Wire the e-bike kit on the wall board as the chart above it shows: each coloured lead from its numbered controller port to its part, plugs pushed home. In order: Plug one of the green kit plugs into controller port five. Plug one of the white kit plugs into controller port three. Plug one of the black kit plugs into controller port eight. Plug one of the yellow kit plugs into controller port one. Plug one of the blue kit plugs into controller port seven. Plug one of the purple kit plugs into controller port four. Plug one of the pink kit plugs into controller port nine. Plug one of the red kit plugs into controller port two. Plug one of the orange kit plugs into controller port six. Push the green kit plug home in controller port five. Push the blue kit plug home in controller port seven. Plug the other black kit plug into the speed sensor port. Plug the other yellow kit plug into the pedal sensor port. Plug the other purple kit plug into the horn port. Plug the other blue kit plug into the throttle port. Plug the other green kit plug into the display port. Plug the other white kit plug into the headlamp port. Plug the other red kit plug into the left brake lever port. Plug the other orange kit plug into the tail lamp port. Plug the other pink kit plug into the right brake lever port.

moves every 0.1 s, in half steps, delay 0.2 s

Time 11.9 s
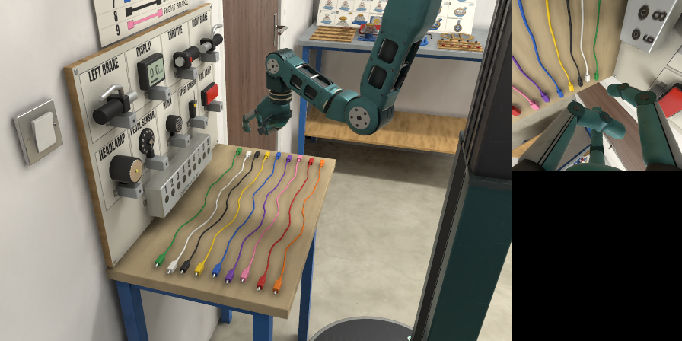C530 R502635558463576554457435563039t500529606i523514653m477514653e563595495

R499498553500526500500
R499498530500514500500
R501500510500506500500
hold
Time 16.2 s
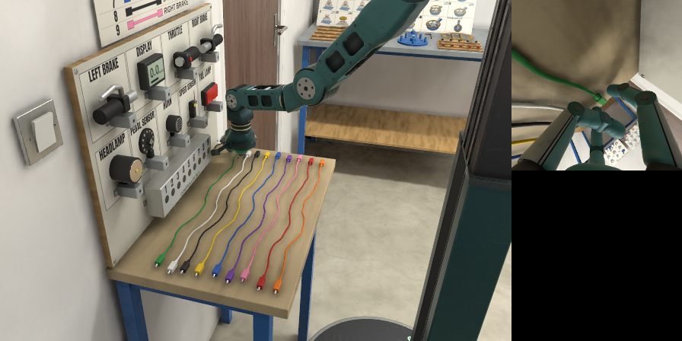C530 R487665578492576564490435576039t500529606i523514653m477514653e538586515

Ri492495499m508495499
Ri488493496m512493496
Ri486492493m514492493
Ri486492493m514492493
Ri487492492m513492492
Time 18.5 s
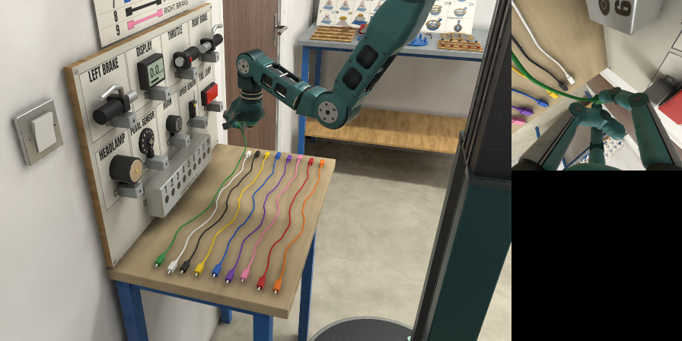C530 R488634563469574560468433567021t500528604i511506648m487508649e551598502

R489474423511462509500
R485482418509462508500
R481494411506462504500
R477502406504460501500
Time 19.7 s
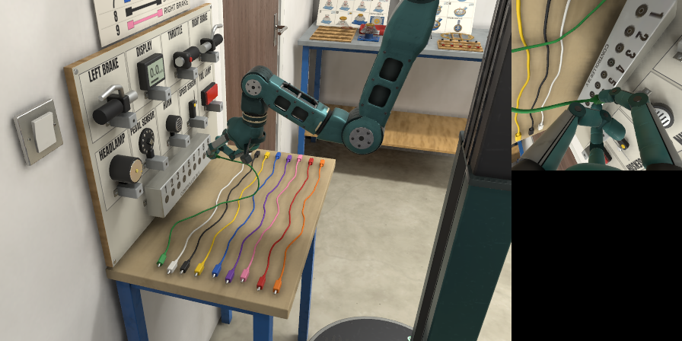C530 R473641512436574520429433523021t500528604i511506648m487508649e560603486

R470540510
R473518509
R482504504
hold
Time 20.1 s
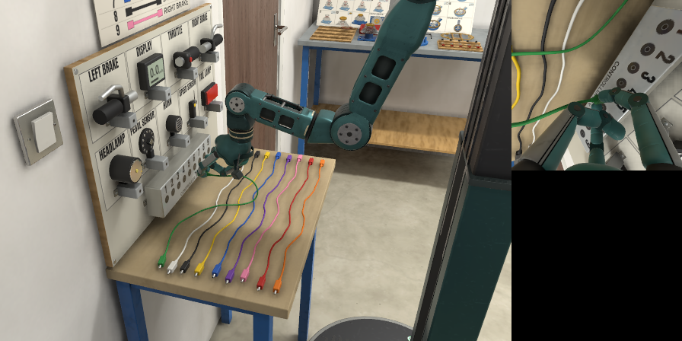C530 R467648513436575519429434522021t500528604i511506648m487508649e554602488

hold
hold
R499500503
R496502506500498500500
R491502505
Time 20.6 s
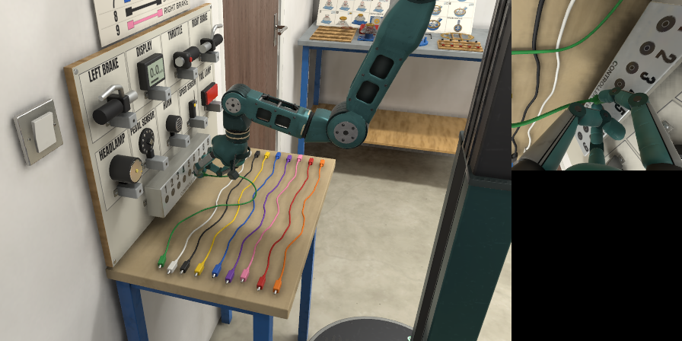C530 R466648514436575519429433522021t500528604i511506648m487508649e553601488

R489502504
R486500503
R485498505
R479500507
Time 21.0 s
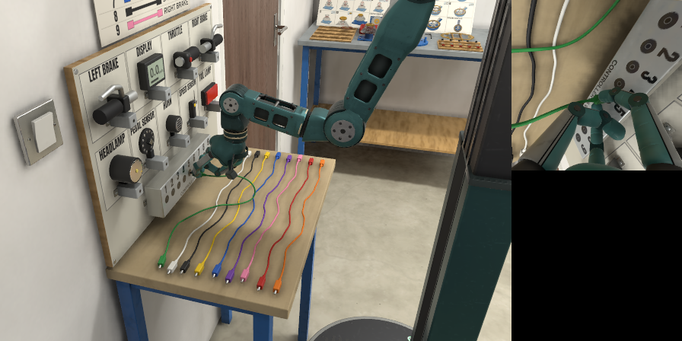C530 R465649514436575519428434522021t500528604i510506647m487508649e552600489

R473500509
R470500510t500500498
R466500511
R470504510
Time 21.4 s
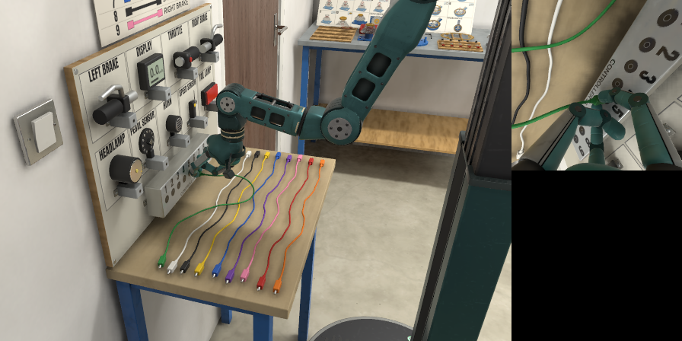C530 R463649515437575519428434522020t500528604i511506647m487507648e549599489

R473500509
R481500506t500500501
R487500504
R489500504
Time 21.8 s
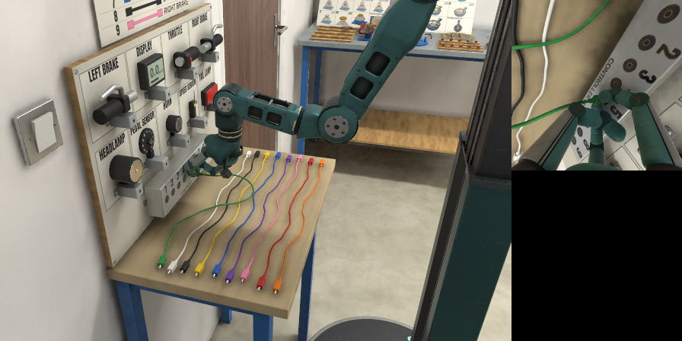C530 R462649515437575519428434522020t500528603i511506647m488507648e548599490

hold
hold
Rt500501502i503502499m497502499
Rt500500499i506504499m494504499
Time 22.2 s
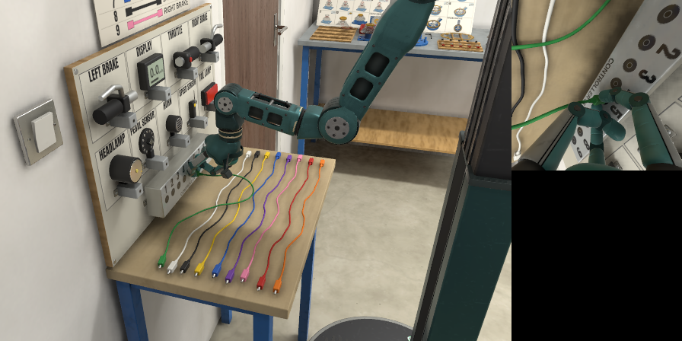C530 R462649515437575519428434522020t500528604i511507647m488507648e548599490

hold
Ri506504498m494504498
Ri505503502m494504502
Rt500500501i506503504m492505505
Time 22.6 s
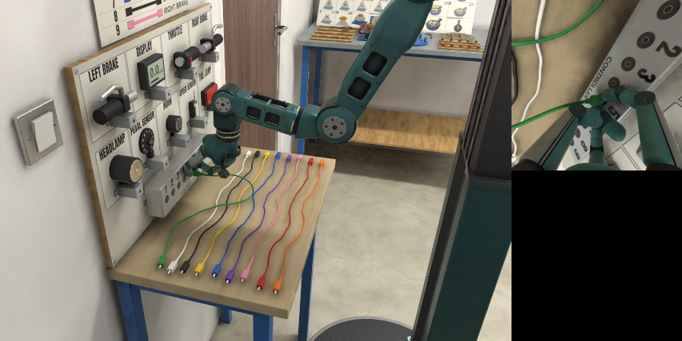C530 R460649516436575519428434522029t500528603i517510645m483510645e548599490

Ri502501503m496503504
Rt500501502i500500503m498501504
Ri498499503
Rt500501502i497498502m501500503
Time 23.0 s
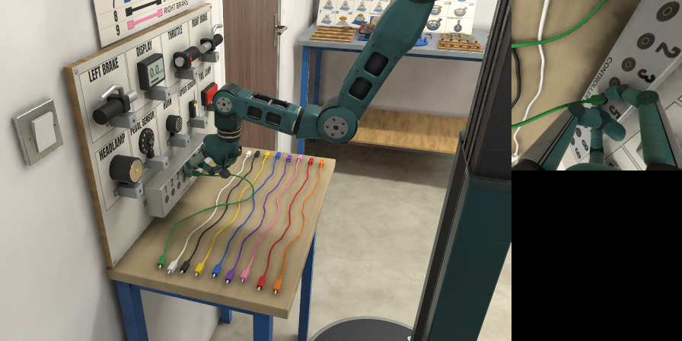C530 R461649516436575519429434522033t500529604i520511649m480512648e548599490

Rt500500502i497498500
Ri498499498m501500500
R497498499t500500501i500500498m499500499
R509482497500500500500i502501498m498501497
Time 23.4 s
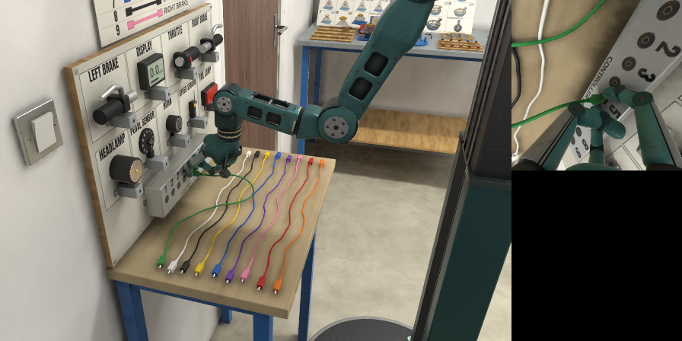C530 R461649516436575519429433522029t500529606i516509649m482510650e548599490

R526466496500504500500i502501500m495503498
R543456509500514500500i501501501m498501500
R549456528500526500500i500500503m502499503
R545468546500534500500i499499503m506497502
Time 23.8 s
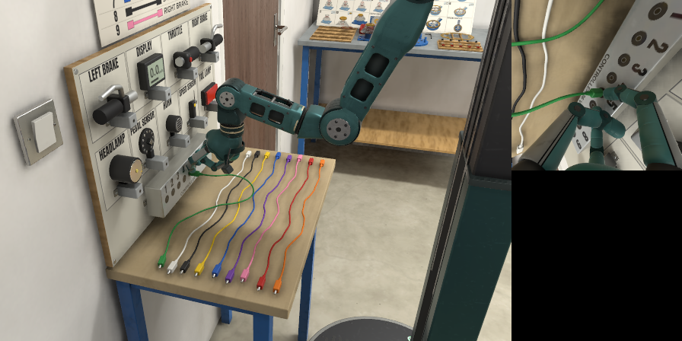C530 R465643516437575522430433525033t500529607i518510649m479512647e551600489

R535484554500536500500m505497502
R530494558500538500500i499499502m502499503
R528496560500538500500
R528496560500538500500
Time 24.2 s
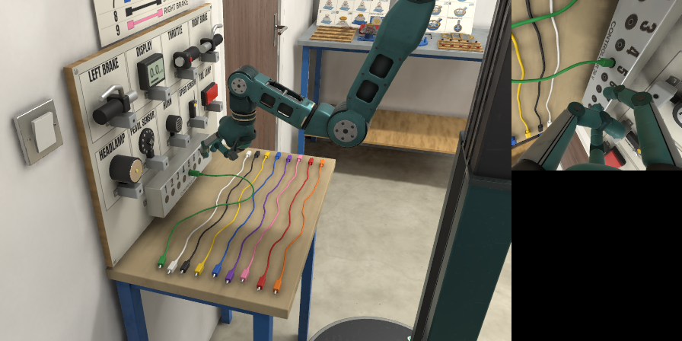C530 R474638527444574536438433541029t500530607i517510652m484509651e554601490

R527496561500536500500
R527498561500536500500
R527500561500538500500
R525502561499538498500
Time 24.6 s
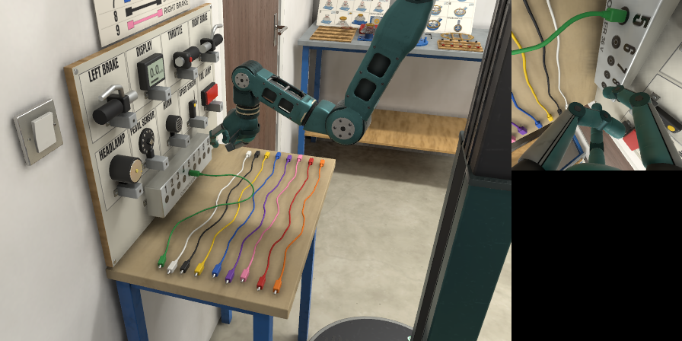C530 R480638539455575549451433556029t500530607i517510653m483510653e554601493

R524504559499536498500
R524506559497536499500
R523508556497538499500
R520512554499538498500
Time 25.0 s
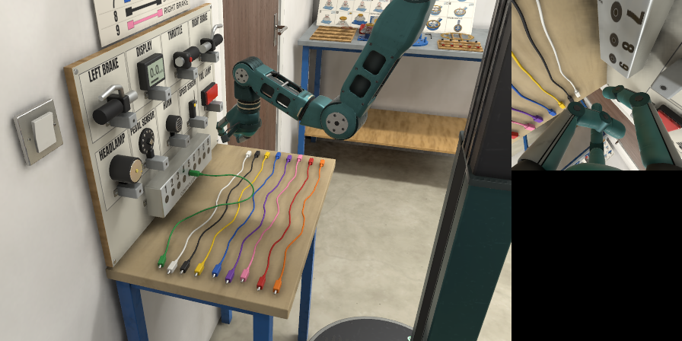C530 R486639554472576559469435569029t500530607i517510653m483510653e552599497

R520518552500536500500
R518524549500536500500
R518530547500538500500
R514538542500538500500
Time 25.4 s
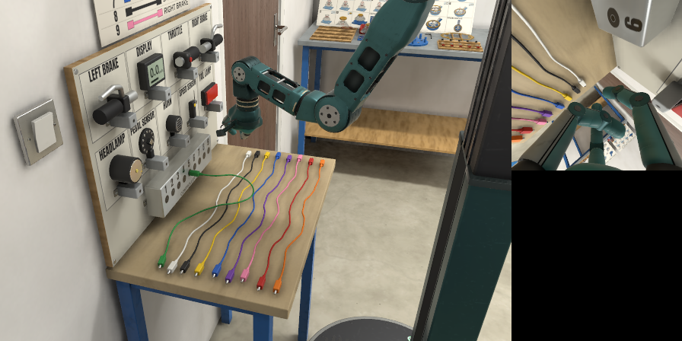C530 R490642563487576564486435575029t500530607i517510653m483510653e549597502

R510544537500536500500
R507544527500530500500
R504540518500524500500
R501534510500518500500
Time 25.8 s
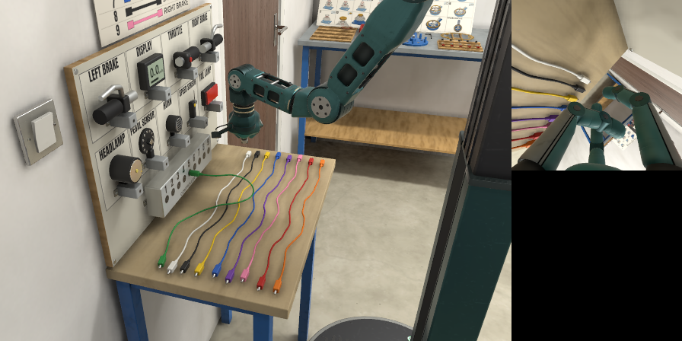C530 R493652571505576565506435576029t500529607i517510653m483510653e544593507

R500526506500512500500
R499514504
hold
hold
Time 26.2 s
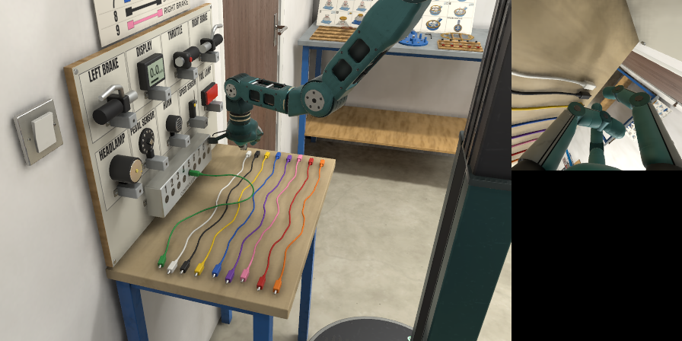C530 R494656573510576564512435575029t500530607i517510653m483510653e542591509

hold
R499510498498500501500
R499524498498502501500
R500536500
R500540500
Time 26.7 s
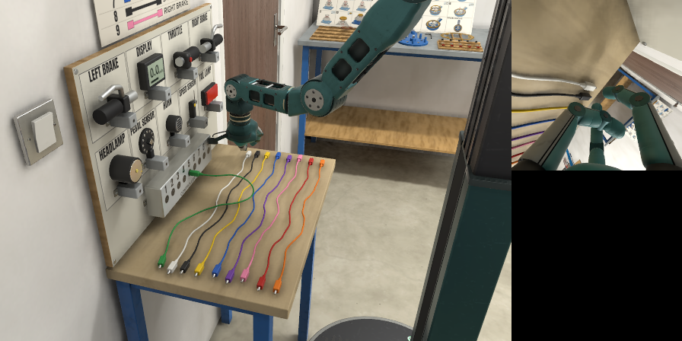C530 R494658572510577563512436576029t500530607i517510653m483510653e541591510

R501530497
R501514497
R504504499
R506502498
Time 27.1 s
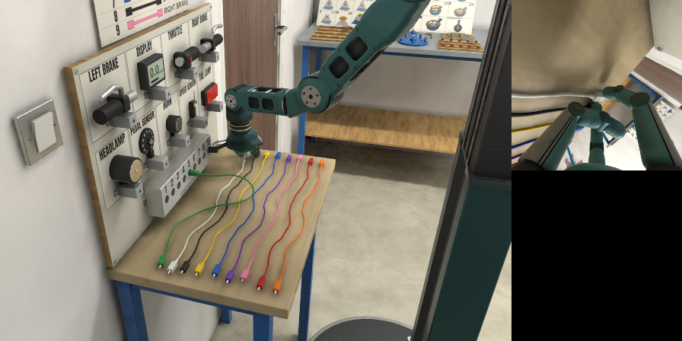C530 R494664572511577563513436576029t500530607i517510653m483510653e540590511

R504504499m499500499
R502504499
hold
hold
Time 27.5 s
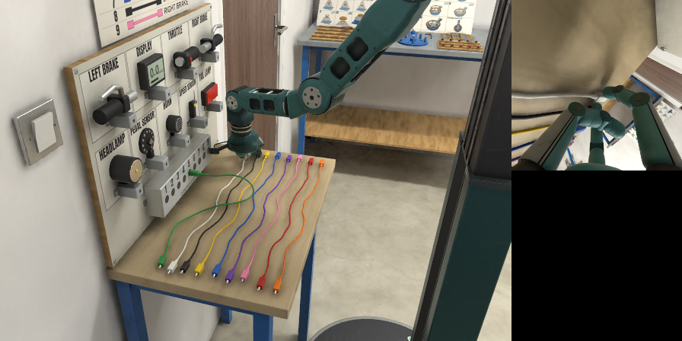C530 R494665572510577563513436576029t500530607i517510653m483510652e541590510

hold
R500500500m500500501
Ri493496500m507496501
Ri486492493m514492493
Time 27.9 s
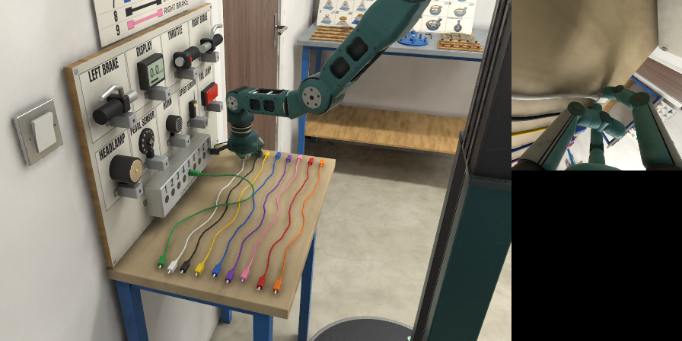C530 R495665572511577563513436576029t500530607i517510653m483510652e541590510

Ri486492493m514492493
Ri486492492m514492492
Ri487492492m513492492
hold
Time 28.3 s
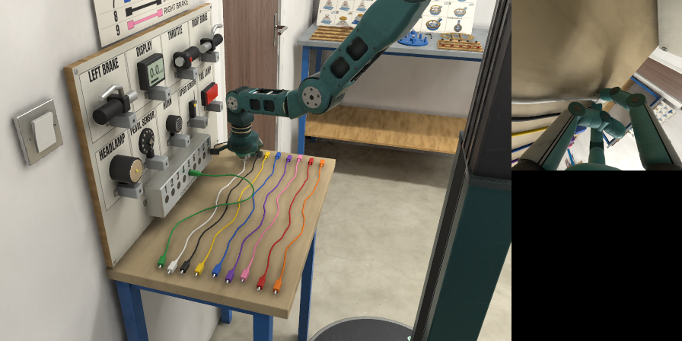C530 R494665572511577563513436576022t500530607i512507651m487507651e541590510

Rt500500499
hold
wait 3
R499476498
R500450494500498500500
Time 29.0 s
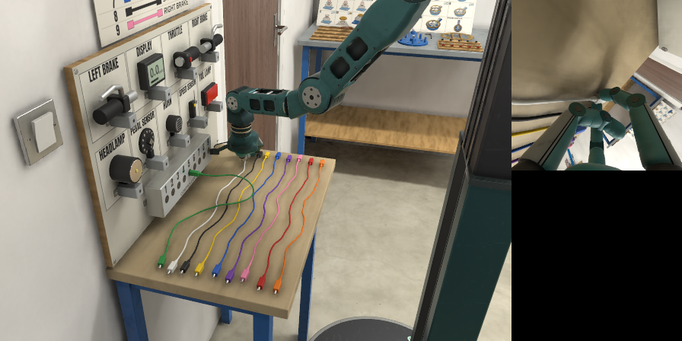C530 R494665572510577563513436576021t500529606i512507651m487507651e541590510

R499426490500490500500
R500416487500480500500
R501418489500470500500
R503428489500466500500
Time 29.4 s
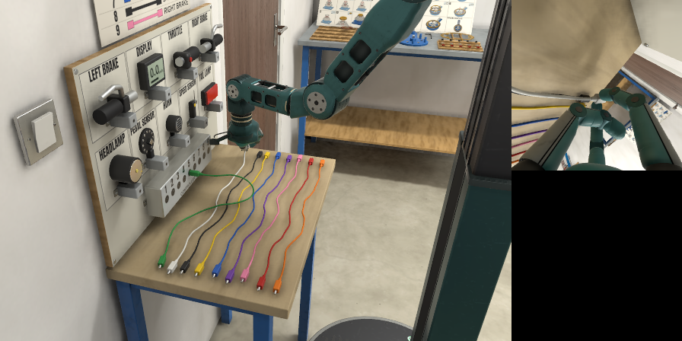C530 R494652570506577564507436577022t500530606i512507651m487507651e544593507

R500436487503464501500
R499442484504464501500
R496448476508464504500
R493458466511466507500
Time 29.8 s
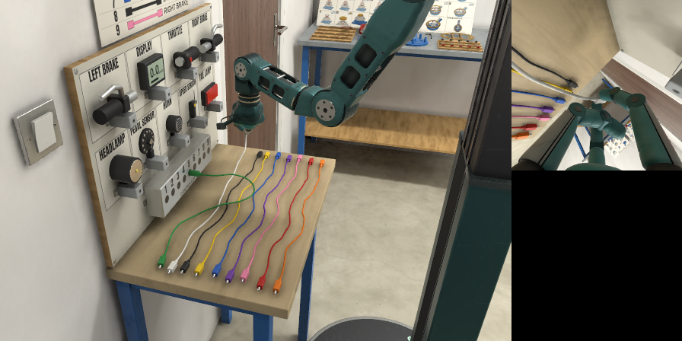C530 R493637567486576564486435574022t500530606i512507651m487507651e549596504

R489466455511466509500
R486472446511466509500
R483480436511466507500
R480486429508464506500
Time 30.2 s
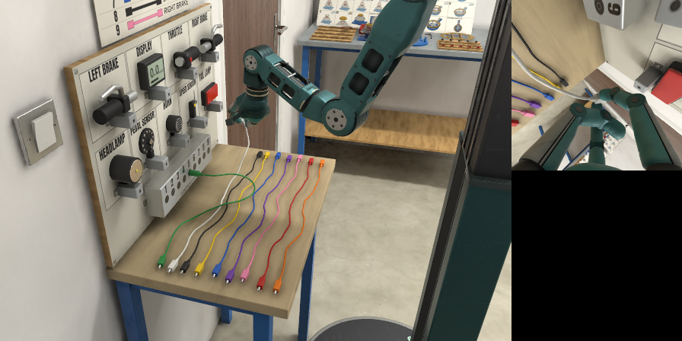C530 R491630559468570564475429566021t500529606i512507651m487507651e555600498

R475490420506464504500
R473494412505464503500
R472500404503464501500
R471504400503462501500
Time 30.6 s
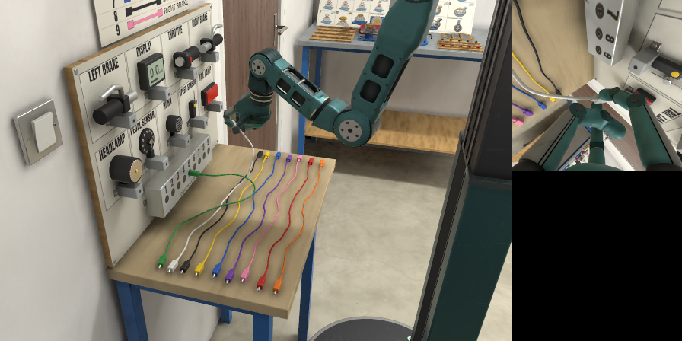C530 R486628542451566557462425554022t500530606i512507651m487507651e561603490

R469506401500464500500
R469508401499464498500
R469510401499466496500
R469514401498466494500
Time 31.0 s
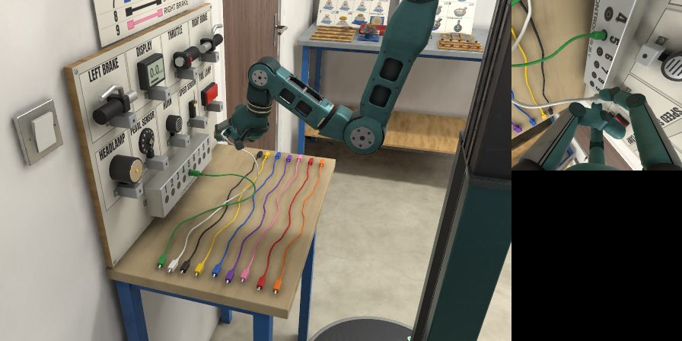C530 R479629521438565543449424541021t500529606i512507651m487507651e563604485

R467520401497466492500
R466528410499466490500
R467548433497470486500
R470564461496478482500
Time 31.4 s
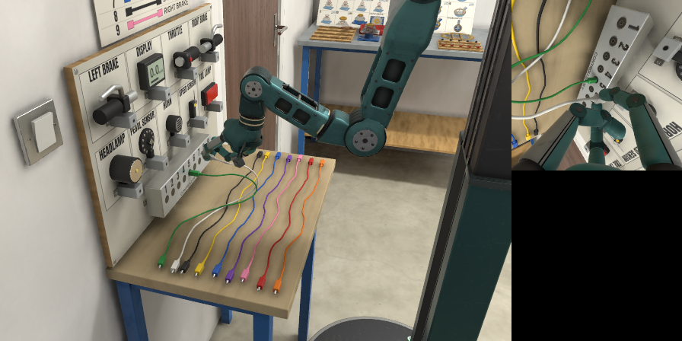C530 R472633501433569527437428528022t500530606i512507651m487507651e561603483

R470568487497486486500
R469556502
R470536510
R473518509
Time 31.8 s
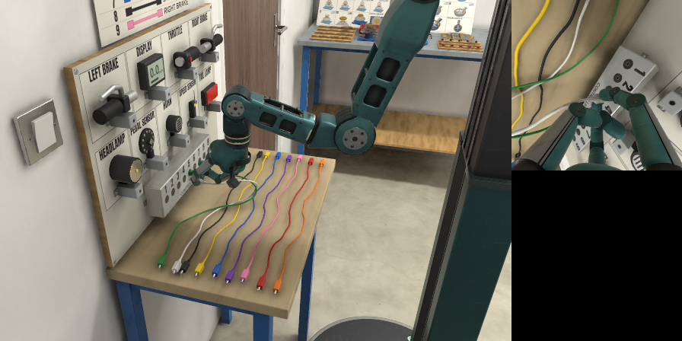C530 R465646496437575519428434522022t500530606i512507651m487507651e554602483

R483504506
hold
hold
hold
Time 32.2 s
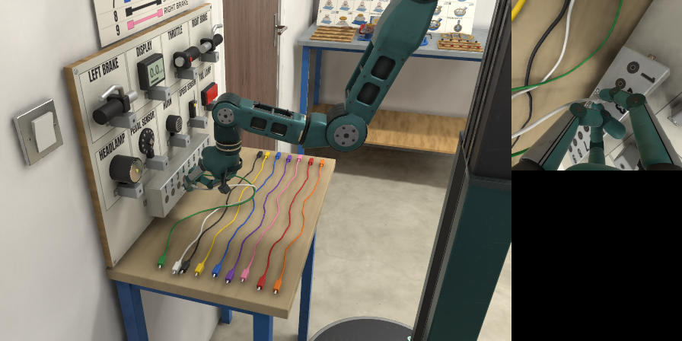C530 R462648498437575519428434522021t500530606i512507651m487507651e551601483

R496500501
R492500503
R489500504
R489502504
R487502504
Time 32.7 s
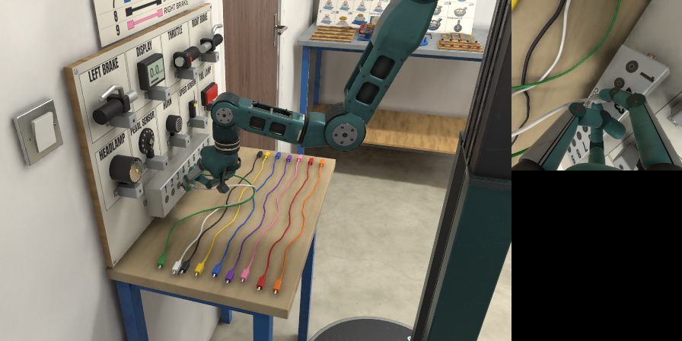C530 R460648498437575519428434522022t500530606i512507651m487507651e550600484

R483500506501500502500
R479498507
R473500507
R467502509
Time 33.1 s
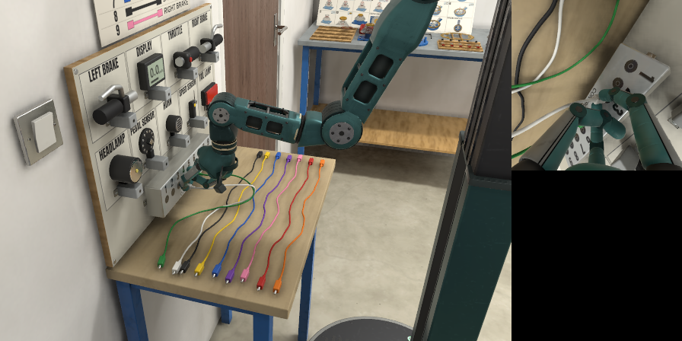C530 R459648499437575519428434522021t500529606i511506650m487507651e548599484

R465502510t500499498
R469502508
hold
R479500507
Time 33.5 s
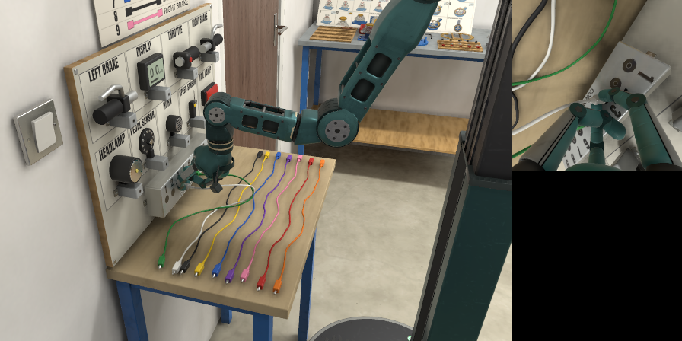C530 R457649499437575519428434522020t500529604i510506649m487507650e545598484

R485498505t500500501
R485498505t500501502
R485498505
hold
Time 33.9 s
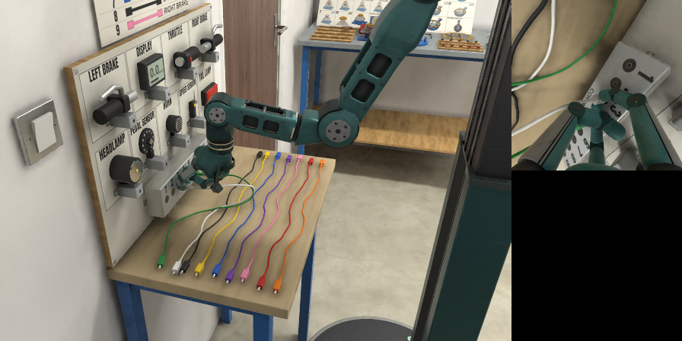C530 R457649499437575519428434522020t500529605i511506650m487507650e546599484

hold
Rt500499498i504502499m496502500
Ri506504499m494504499
hold
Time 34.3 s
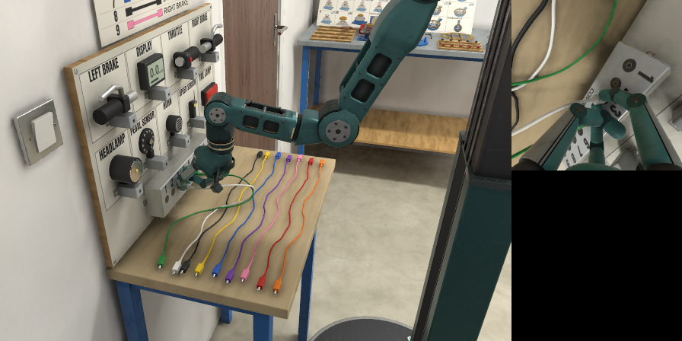C530 R457649499437575519428434522021t500529605i511506650m487508650e546599484

Ri506504499m493504499
Ri509505501m491505502
Rt500501501i510506502m489506505
R498500501i511507504m494503504
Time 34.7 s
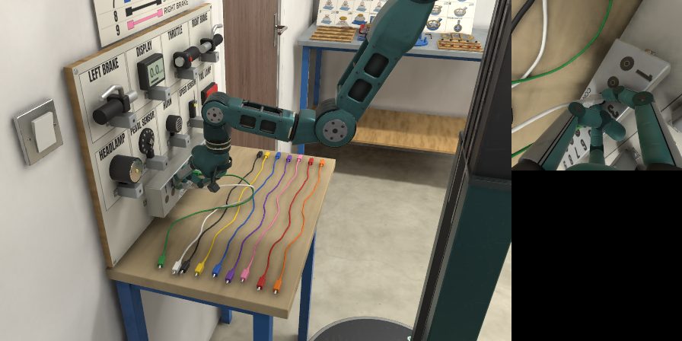C530 R456648499436575519429433522029t500529604i517510648m483510648e545598484

Rt500501502i508505504m499501503
Ri503502503m503498502
Ri498499502m506497501
hold
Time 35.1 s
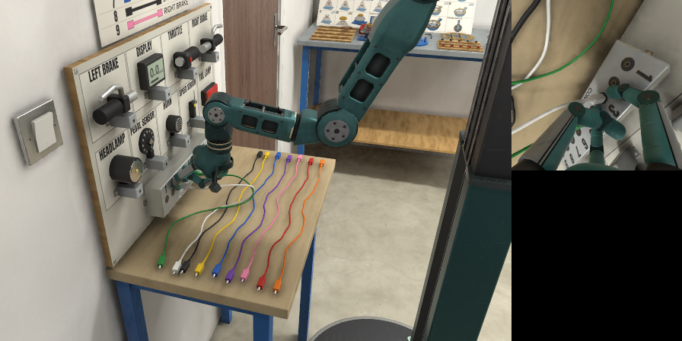C530 R456648499436575519429433521035t500530606i522513649m481511651e546599484

Ri496498500m500500499
R497498503i497498500
R510482499i498499499m496502498
R526464489500496500500m495503498
